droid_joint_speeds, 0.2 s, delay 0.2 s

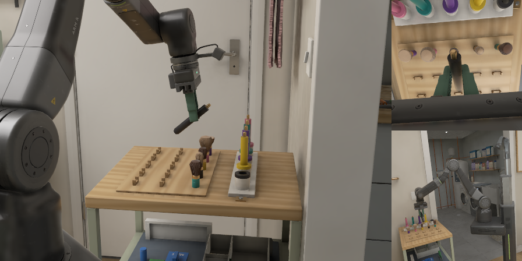R joints -32 42 75 -11 61 -96, 592 209 150, 12 -12 -99, -74 -67 -1, 16. Torso joints 436. Base. Camera -149 -686 416, 62 74 -25, 77 -64 0

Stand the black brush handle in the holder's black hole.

[0.03, -0.11, 0.59, -1.09, -0.34, 0.78, 1.00, 0.000, 0.000, 0.000, 0.00]
